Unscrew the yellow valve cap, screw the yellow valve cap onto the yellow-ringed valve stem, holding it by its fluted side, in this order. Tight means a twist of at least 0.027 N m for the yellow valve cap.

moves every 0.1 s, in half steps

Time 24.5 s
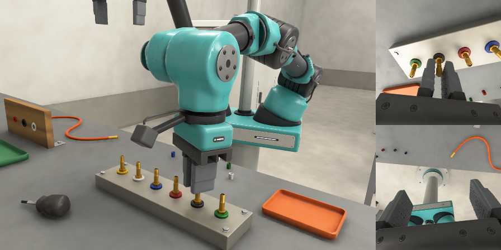C516 R461492441500600499407501537094 L509558359500600500462500593014

L500498500499602502500
L500500500499604502500
L500502500500602500500
L500500500500606500500
L500500500500604500500
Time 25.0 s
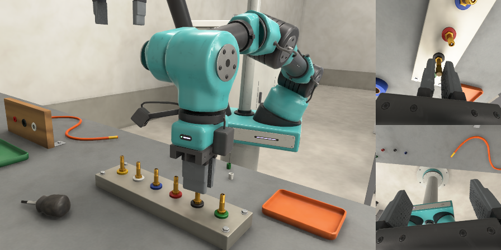C516 R461492441500600499407501537094 L509557359500600500556500583014

L500500500499604502500
L500500500499606502500
L502500501500606500500
L500500500500606500500
L500500500500604500500
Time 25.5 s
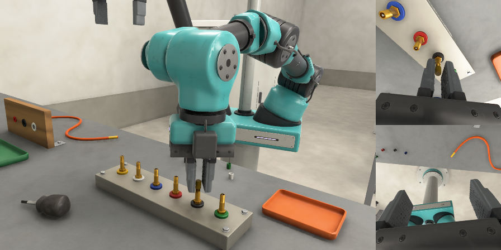C516 R461492441500600499407501537094 L509557359500600500600500498014

L500500500500606500500
L500500500500604500500
L500500500500604500500
L500500500499604502500
L500500500499604502500
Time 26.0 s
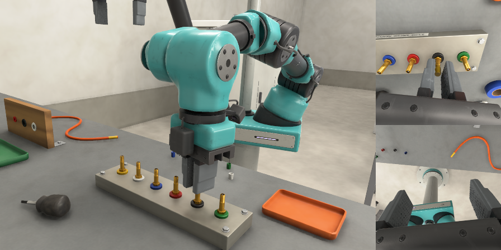C516 R461492441500600499407501537094 L509557359500600500554500416014

L500500500500606500500
L500500500500604500500
L500500500500604500500
L500500500500604500500
L499502502499606502500
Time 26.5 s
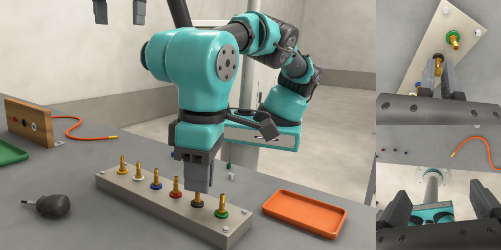C516 R461492441500600499407501537094 L509558359500600500458500409014

L500500500499604502500
L501498498500602500500
L500500500500604500500
L500500500499604502500
L500500500499606502500
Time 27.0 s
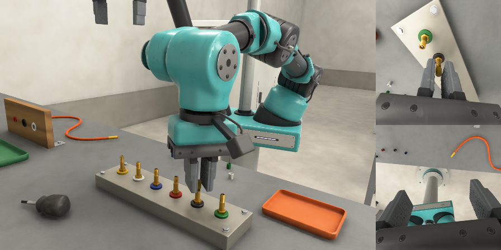C516 R461492441500600499407501537094 L509557359500600500401500484014

L500500500500604500500
L500500500500604500500
L498500499500576500500
L500500500500536500500
hold
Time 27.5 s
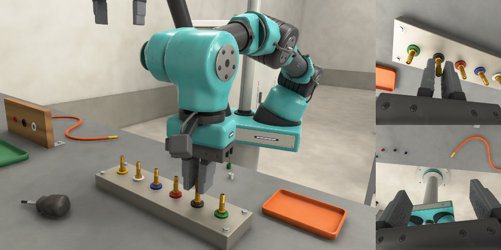C516 R461492441500600499407501537094 L509558359500600500411500546014

hold
L500500500500500500495
L500500500500498500500
L500500500500488500500
L501500498500452500497
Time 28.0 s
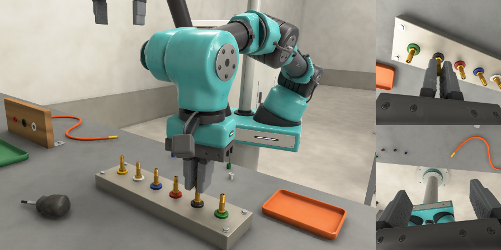C516 R461492441500600499407501537094 L509557359500600500408500539009

L501500498500416500500
L501500498500398500500
L501500498500396500500
L501500498501394498500
L501500498499394497500
